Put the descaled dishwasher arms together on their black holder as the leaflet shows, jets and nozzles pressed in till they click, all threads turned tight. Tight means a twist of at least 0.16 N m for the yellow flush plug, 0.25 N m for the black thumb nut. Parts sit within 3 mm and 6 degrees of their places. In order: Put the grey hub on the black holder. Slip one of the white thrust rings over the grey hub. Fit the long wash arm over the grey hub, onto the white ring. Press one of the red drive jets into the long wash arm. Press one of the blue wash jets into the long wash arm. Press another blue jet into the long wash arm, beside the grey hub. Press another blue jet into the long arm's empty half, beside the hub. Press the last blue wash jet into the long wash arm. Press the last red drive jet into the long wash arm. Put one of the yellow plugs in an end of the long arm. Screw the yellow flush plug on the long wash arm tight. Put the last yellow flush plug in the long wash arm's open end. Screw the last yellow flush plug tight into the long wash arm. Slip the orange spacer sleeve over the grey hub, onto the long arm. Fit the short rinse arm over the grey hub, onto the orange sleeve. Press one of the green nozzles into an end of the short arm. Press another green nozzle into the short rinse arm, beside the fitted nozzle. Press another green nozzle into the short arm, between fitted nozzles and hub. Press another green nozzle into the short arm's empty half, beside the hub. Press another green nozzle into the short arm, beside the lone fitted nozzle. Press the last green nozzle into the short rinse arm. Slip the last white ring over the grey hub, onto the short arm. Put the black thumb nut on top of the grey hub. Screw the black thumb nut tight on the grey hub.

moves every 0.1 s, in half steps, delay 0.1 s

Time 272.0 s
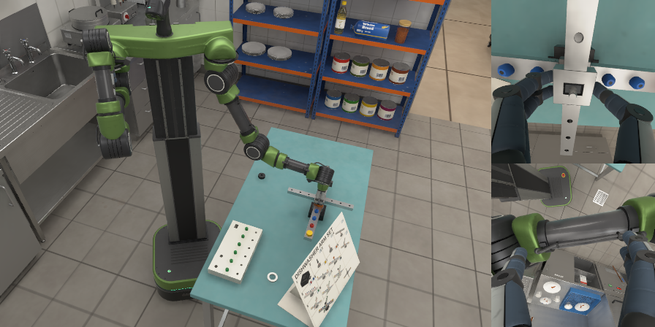C543 R382695560500600500517501402126t500425646i512574647m488574647e393718510 L605867588500600499533501594046t500532644i512469646m488469646e520796604

L496510502
hold
hold
hold
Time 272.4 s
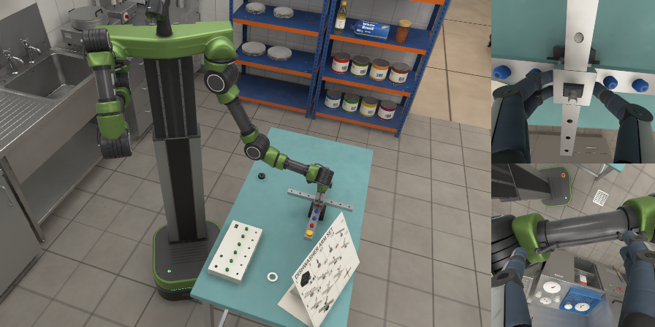C543 R382695560500600500517501402126t500425646i512574647m488574647e393718510 L605869588500600499533501594046t500532644i512469646m488469646e521796604

Lt500474492i500522494m500522494
hold
L498498502t500480495i500517496m500517496
L498496502t500493499i500506499m500506499
Lt500501500i500499500m500499500
L498494502t500502500i500498500m500498500
L498492502t500503500i500497500m500497500
L498484502t500504500i500496500m500496500
L496476502t500508500i500492500m500492500
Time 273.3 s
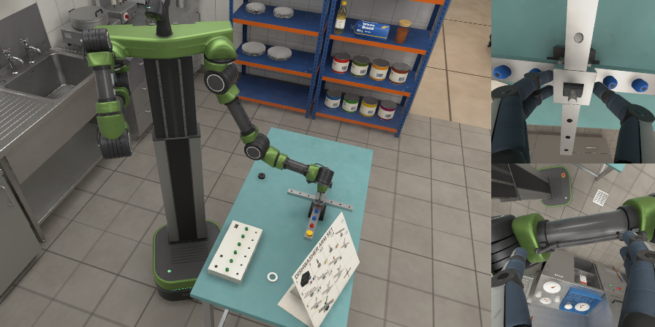C543 R382695560500600500517500402126t500425646i512574647m488574647e393718510 L606868588500600499533501594051t500535645i512466647m488466646e521795604

L496466500
L494460499t500495501i500505500m500505500
L475468492498504502500t500488501i500512500m500512500
L452480484498510502500t500488500i500512500m500512500
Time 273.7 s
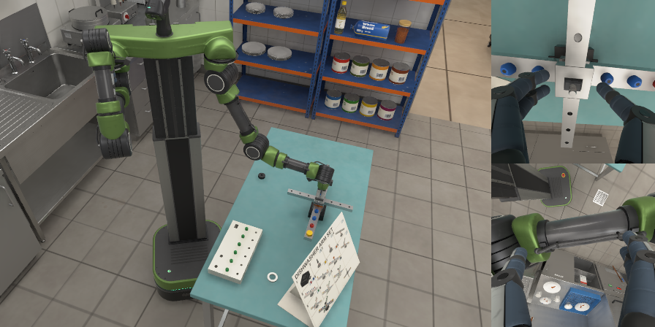C543 R382695560500600500517500402126t500425646i512574647m488574647e393718510 L605864588500600499533501594062t500540645i512461647m488461646e520796604

L411492470498518504500t500488500i500512500m500512500
L380496456498526502500t500497500i500501500m500501500
L353498449498530504500t500492498i500506499m500505499
L342498443496534504500t500497500i500504500m500503500
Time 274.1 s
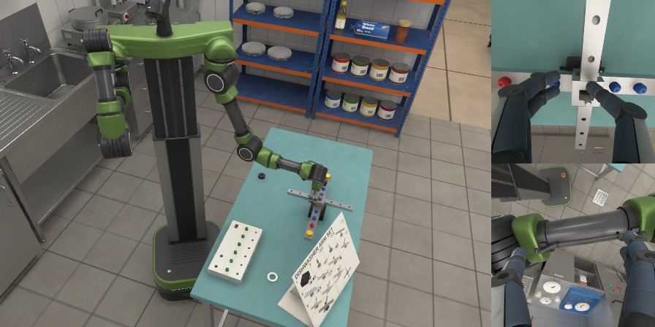C543 R382695560500600500517501402126t500425646i512574647m488574647e393718510 L595862584498600498541502591034t500526646i512474647m488474647e510800606

L341498444496534504500t500496500i500505500m500505500
L340498442496536504500t500498501i500504500m500504500
L340500442496534504500t500495499i500505499m500504499
L340500442494534505500t500485494i500512496m500511496
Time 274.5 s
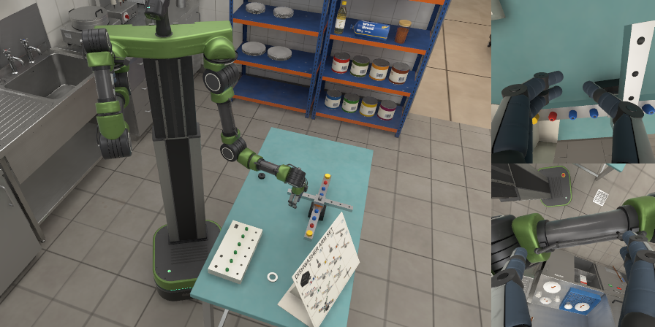C543 R382695560500600500517501402126t500425646i512574647m488574647e393718510 L569861575497600498557504582026t500522645i512479647m488478646e491806612

L340500442494534505500t500496499i500503499m500502500
L338500442494534505500t500504502i500497501m500498502
L340504442494534505500
L344514443494534505500m500498501
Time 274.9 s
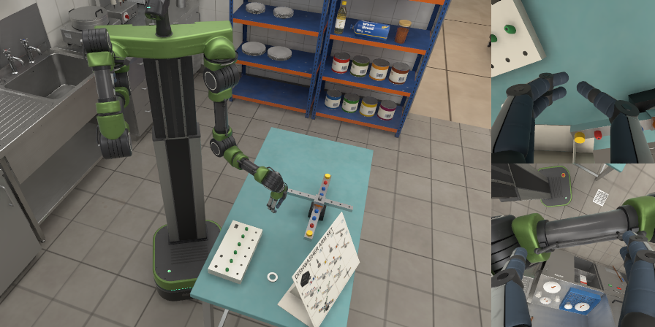C543 R382695560500600500517501402126t500425646i512574647m488574647e393718510 L544862565494600497571506570015t500516644i512484645m488483646e479807621

L357536448494532505500
L374558455494528505500t500501500
L407564466496520504500
L438558479496512504500
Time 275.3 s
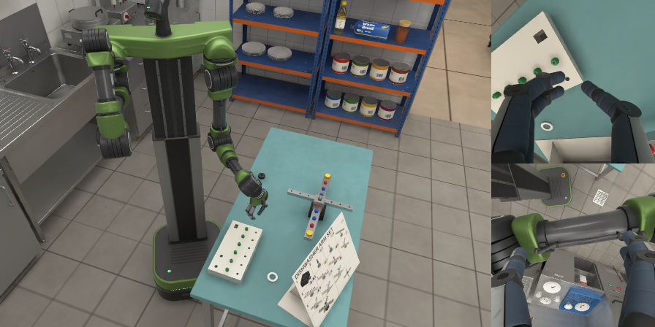C543 R382695560500600500517500402126t500425646i512574647m488574647e393718510 L520866556493600496583509556022t500520645i512481646m488481647e475807628

L467538489
hold
hold
hold
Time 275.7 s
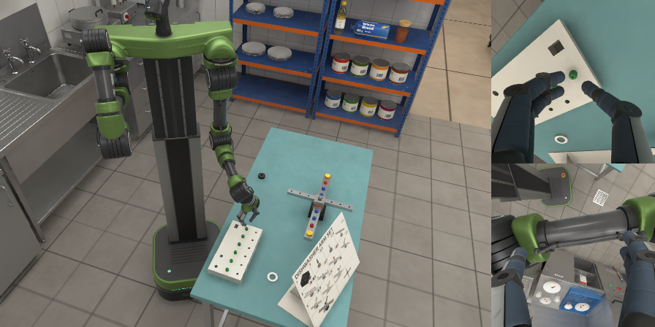C543 R382695560500600501517501402126t500425646i512574647m488574647e393718510 L513873553491599495585511551023t500520645i512481646m488481647e476807629

hold
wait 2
L502500500
hold
hold
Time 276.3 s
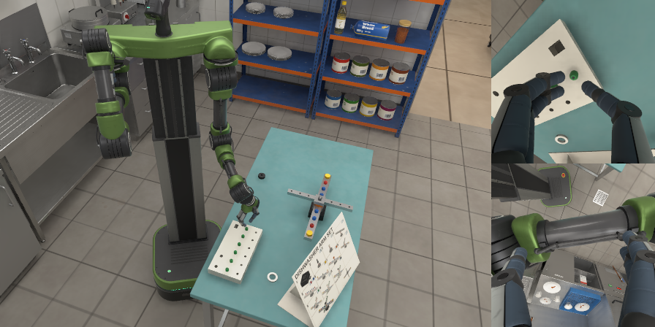C543 R382695560500600500517500402126t500425646i512574647m488574647e393718510 L512874553490599495585511551023t500520645i512481646m488481647e476807629

hold
hold
L500512502
L500526500
L500542500500500498500
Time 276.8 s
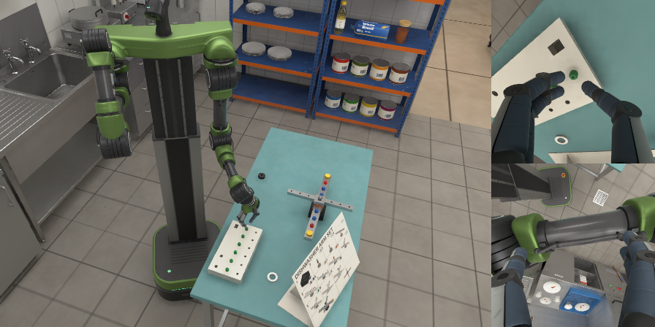C543 R382695560500600500517500402126t500425646i512574647m488574647e393718510 L513875553490599494585511551023t500520645i512481646m488481647e476807629

L500550498
L500544500
L500534500
hold
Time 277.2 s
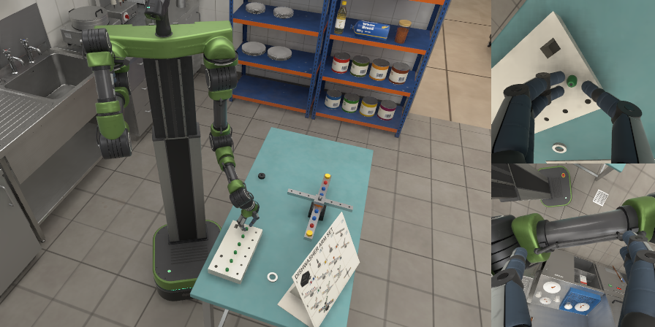C543 R382695560500600500517500402126t500425646i512574647m488574647e393718510 L513882553491599495585510551023t500520645i512481646m488481647e476807627

L500508502
hold
Lt500497500i500503500m500504500
Lt500496501i500504501m500505500
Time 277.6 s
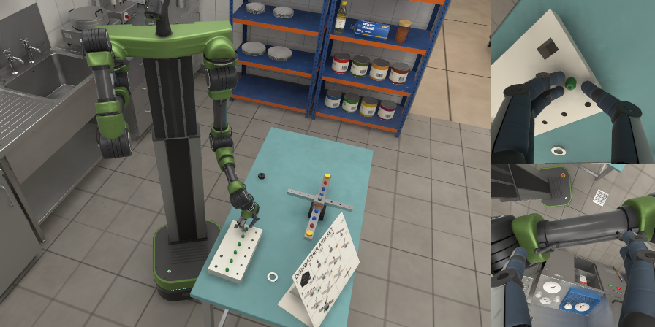C543 R382695560500600500517500402126t500425646i512574647m488574647e393718510 L513883553491599495585510551022t500520645i512481646m488481647e477807627

Li500504500m500505500
Lt500496500i500505500m500505500
Lt500495500i500505500m500505500
Lt500495500i500505500m500505500
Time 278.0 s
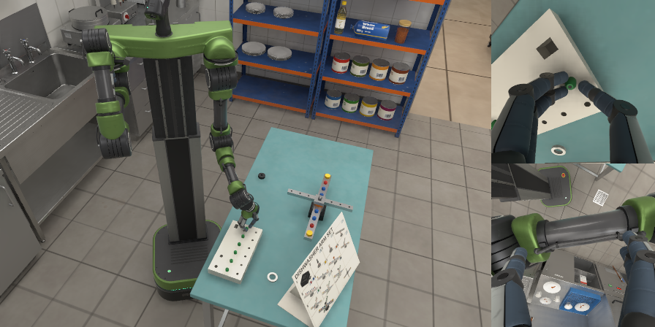C543 R382695560500600500517500402126t500425646i512574647m488574647e393718510 L513883553492599495585510551012t500515645i512486647m488487647e477807627

Lt500496500i500505500m500500499
Lt500497499i500503499m500503499
Lt500490495i500508496m500509496
Lt500484492i500513494m500515494
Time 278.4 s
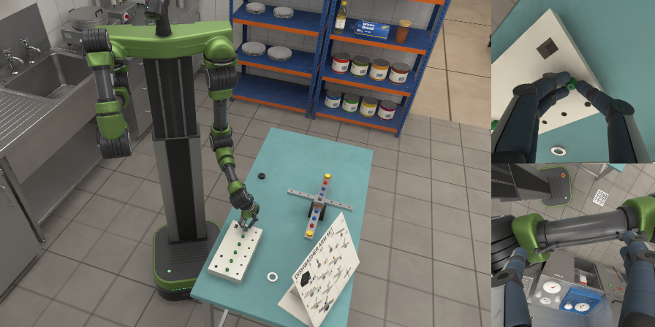C543 R382695560500600500517500402126t500425646i512574647m488574647e393718510 L513883553491599495585510551007t500512645i512488647m488488647e477807627

Lt500483491i500514493m500515493
L498492502t500484492
L498484502
L500476502m500515494
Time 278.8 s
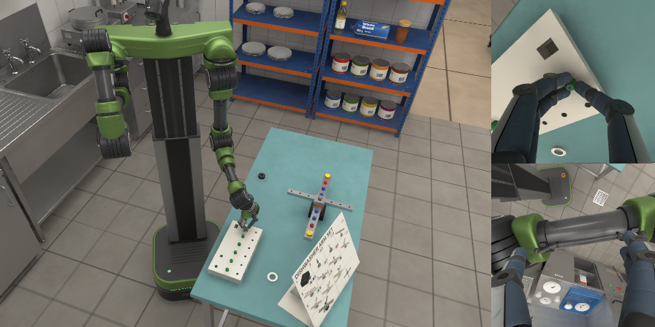C543 R382695560500600501517501402126t500425646i512574647m488574647e393718510 L513883553491599495585510551003t500510644i512490646m488490646e477807627

L502474504
L515474513
L531476529
L559470551
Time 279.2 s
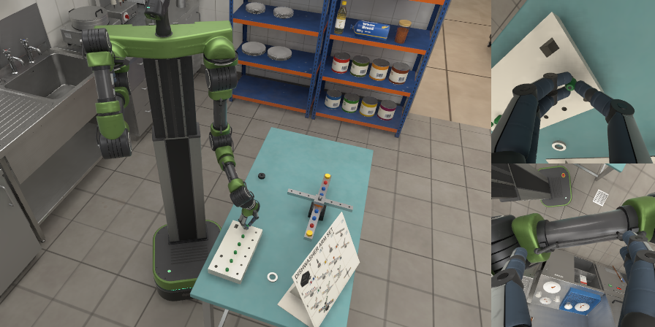C543 R382695560500600500517500402126t500425646i512574647m488574647e393718510 L514879553491599494585510551003t500510644i512490646m488490646e476807628

L583464573
L600458586
L607456595
L609454597502502498500
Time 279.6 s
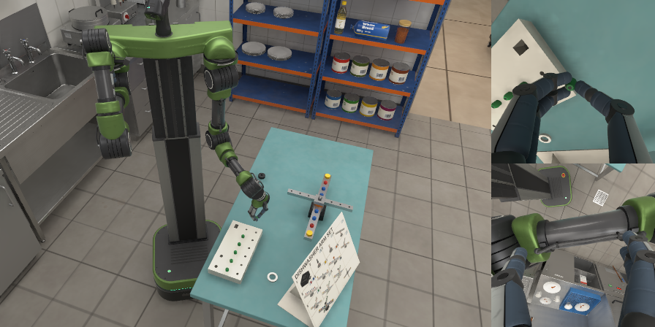C543 R382695560500600500517501402126t500425646i512574647m488574647e393718510 L527874564490599494585511551003t500510644i512490646m488490646e473806631

L611452597
L611452597
L613452597
L613454597
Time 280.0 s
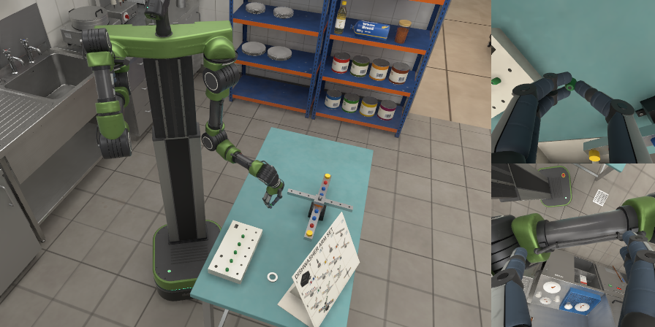C543 R382695560500600500517501402126t500425646i512574647m488574647e393718510 L545867579490599494586511550003t500510644i512490646m488490646e469806630

L613454597
L606458593
L600464588
L576478568
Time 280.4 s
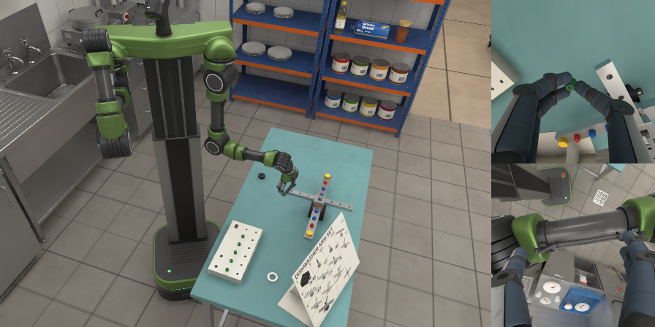C543 R382695560500600501517501402126t500425646i512574647m488574647e393718510 L562860594491599495586511550003t500510644i512490646m488490646e473807624

L550492546
L524500526
hold
hold
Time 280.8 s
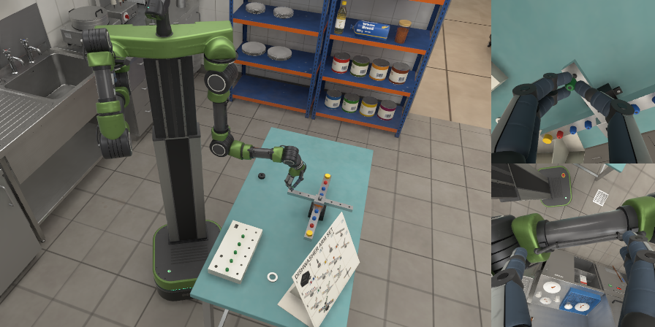C543 R382695560500600500517500402126t500425646i512574647m488574647e393718510 L571858601491599495586510550003t500510644i512490646m488490646e478807621

L500498502
hold
hold
L498502502500500502500
L498506502500500504500
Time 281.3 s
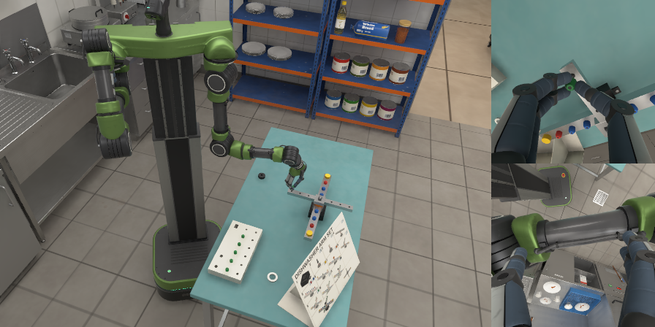C543 R382695560500600500517500402126t500425646i512574647m488574647e393718510 L571858601491600495586510550003t500510644i512490646m488490646e479807621

L498510502501500506500
L498512500
L498514500498500502500
L498514502
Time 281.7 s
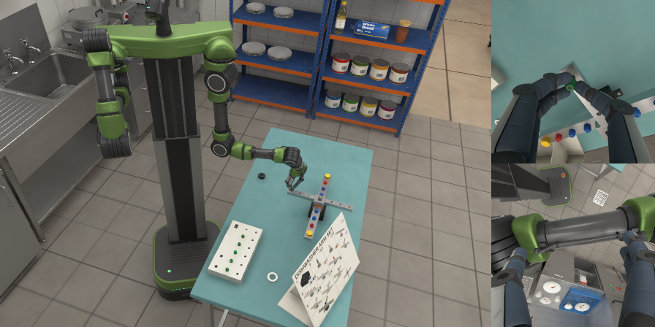C543 R382695560500600500517500402126t500425646i512574647m488574647e393718510 L571860601489599495585512550003t500510644i512490646m488490646e480807620

L496514502498500496500
L494514505497500494500
L494512503497500492500t500486493m500515493
L494512503497500490500
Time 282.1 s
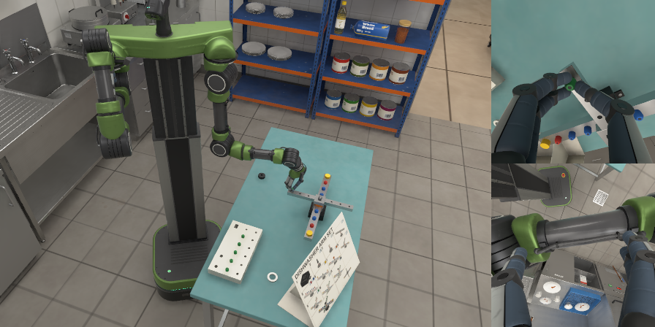C543 R382695560500600500517501402126t500425646i512574647m488574647e393718510 L571863601490599494586511550003t500510644i512490646m488490646e479807621

L494514503497500490500
L494514503497500490500
L494516503497500492500
L496516502
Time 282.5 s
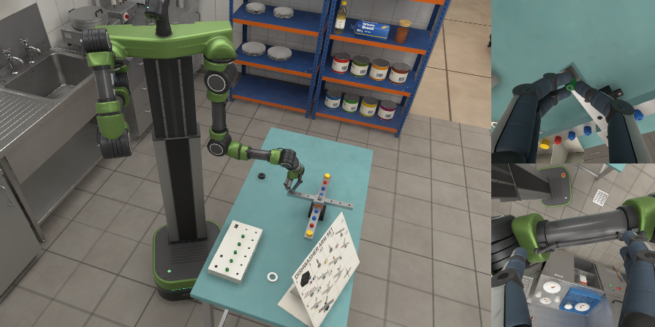C543 R382695560500600500517500402126t500425646i512574647m488574647e393718510 L570865602495600493586508550003t500510644i512490646m488490646e475807622

L498516502
L498518502
L500518502
L500520502
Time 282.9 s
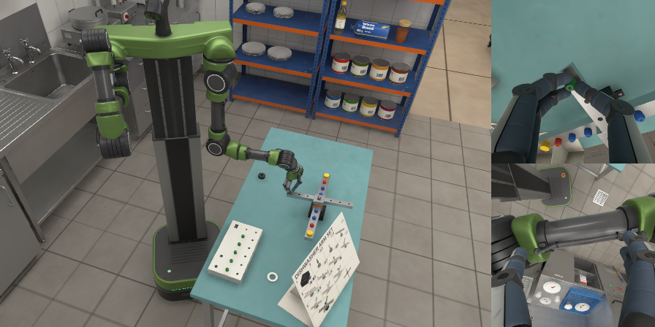C543 R382695560500600500517500402126t500425646i512574647m488574647e393718510 L570866601497600492586507550003t500510644i512490645m488491646e474807622

L500520502
L500522502
L500524504
L500526504
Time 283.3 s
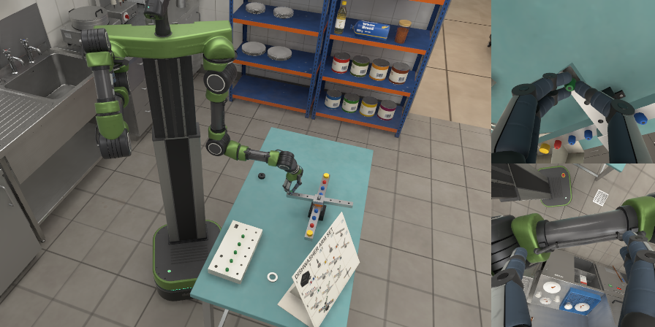C543 R381695560500600500517500402126t500425646i512574647m488574647e393718510 L570868601497600492586507550002t500510643i512489645m488491646e474807622

L500502502t500486494i500514495m500514494
hold
hold
hold
